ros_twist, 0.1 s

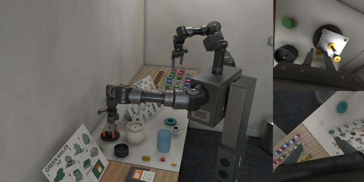R 517 -326 381, 0 0 -100, 0 100 0, 110. L 582 371 93, 0 0 -100, 53 -85 0, 31. Base. Camera -534 1479 1092, 58 -70 -42, -77 -63 0

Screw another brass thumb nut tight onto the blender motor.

right_twist: {linear: {x: 0.000, y: 0.000, z: 0.000}, angular: {x: 0.00, y: 0.00, z: 0.00}}
right_gripper: {position: 0.110}
left_twist: {linear: {x: -0.004, y: 0.001, z: 0.006}, angular: {x: 0.00, y: 0.04, z: 2.15}}
left_gripper: {position: 0.031}
cmd_vel: {linear: {x: 0.000, y: 0.000}, angular: {z: 0.00}}
